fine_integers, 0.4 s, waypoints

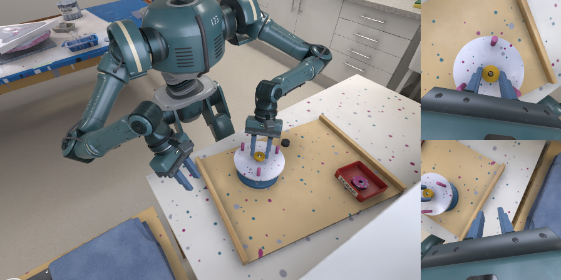R 454 -236 197, 35 24 -91, 54 -84 -1, 31. L 427 26 106, 25 -28 -93, -75 -66 -1, 36. Base. Camera 809 -357 722, -62 33 -72, 52 85 -6
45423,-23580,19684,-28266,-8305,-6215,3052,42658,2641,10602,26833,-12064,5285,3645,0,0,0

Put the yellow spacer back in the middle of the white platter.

45422,-23581,19682,-28264,-8305,-6216,3052,42643,2723,9662,26831,-12074,5278,2554,-20,-3,1
